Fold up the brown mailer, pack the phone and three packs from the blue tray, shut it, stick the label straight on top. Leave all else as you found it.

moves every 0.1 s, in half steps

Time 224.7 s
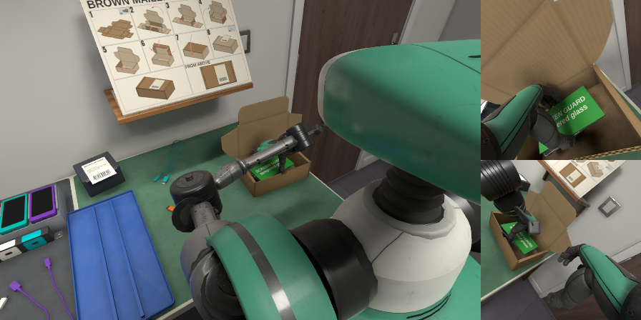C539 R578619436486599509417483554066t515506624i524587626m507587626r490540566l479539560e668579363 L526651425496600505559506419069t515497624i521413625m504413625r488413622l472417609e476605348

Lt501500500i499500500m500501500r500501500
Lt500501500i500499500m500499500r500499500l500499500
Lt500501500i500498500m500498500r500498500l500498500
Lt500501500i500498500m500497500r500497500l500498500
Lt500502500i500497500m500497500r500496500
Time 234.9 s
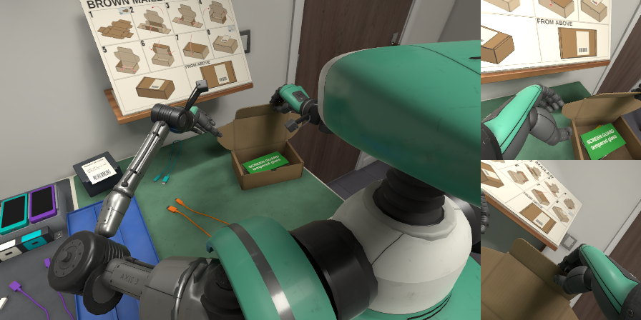C539 R528604442463567564465426557000t516542624i522554626m502551624r487549621l472549609e639596393 L480610422560575529543500410045t515483625i521423625m504423625r488423622l472421609e437604309

R511530487532500521500
R509534486532500521500
R509536486531500519500
R511538485530500521500
R513540483527500520500
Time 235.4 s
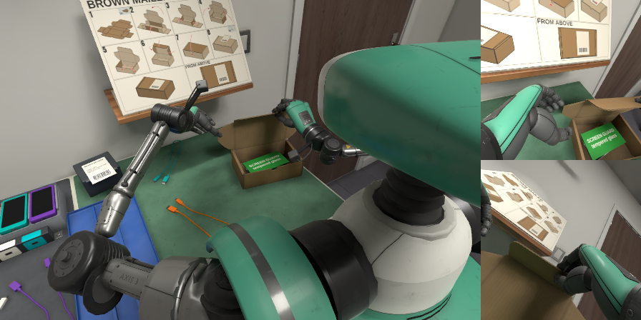C539 R530608438454539580479408533000t516542624i522554626m502552625r487550622l471550609e642604388 L480610422560575529543500410045t515483625i521423625m504423625r488423622l472421609e437604309

R510540483526498519500t503535481m503488494l501498500
R508542487521498515500
R507544490517500513500
R505538494513500511500e489518498
R502532496507498507500t503538479i497478489m498489494
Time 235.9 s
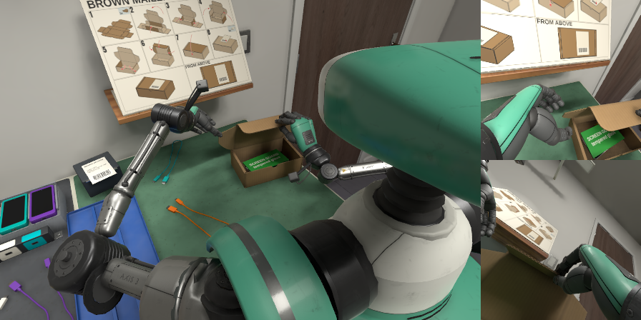C539 R532614434450518585489402515000t516540625i522552626m507552625r487551622l472549609e642611386 L480610422560575529543500410045t515483625i521423625m504423625r488423622l472421609e437604309

R498522501502498503500
hold
Rr502491496l502499499
R499514506
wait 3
L499502506
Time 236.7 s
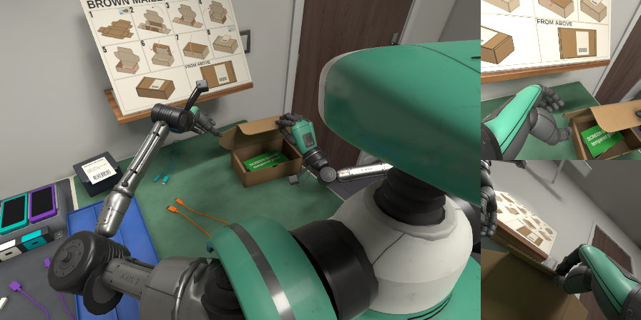C539 R532615434450516585490401513000t515540624i521552626m506552625r487551622l473549609e641611386 L480610422560575529543500410045t515483625i521423625m504423625r488423622l472421609e437603309

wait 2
L500502503
hold
Rt505537479m499487493r503490495
R497512507t502520492i499488495m499493497r501495498l501500500
R495510511492502499500t499500500i500500501m499500500r499500500l499500500
